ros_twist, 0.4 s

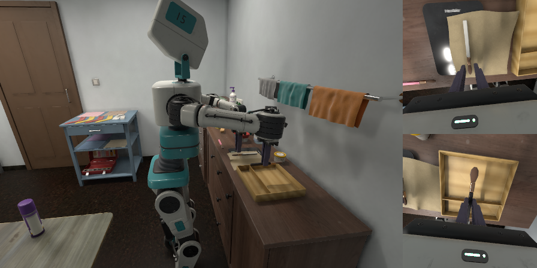R 458 -130 113, 0 0 -100, -1 -100 0, 11. L 410 144 65, 0 0 -100, 2 -100 0, 26. Base. Camera 32 -932 588, 12 93 -35, 99 -14 -2

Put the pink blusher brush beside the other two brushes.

right_twist: {linear: {x: 0.000, y: 0.000, z: 0.000}, angular: {x: 0.00, y: 0.00, z: 0.00}}
right_gripper: {position: 0.000}
left_twist: {linear: {x: -0.010, y: 0.054, z: 0.051}, angular: {x: 0.00, y: 0.01, z: 0.49}}
left_gripper: {position: 0.030}
cmd_vel: {linear: {x: 0.000, y: 0.000}, angular: {z: 0.000}}
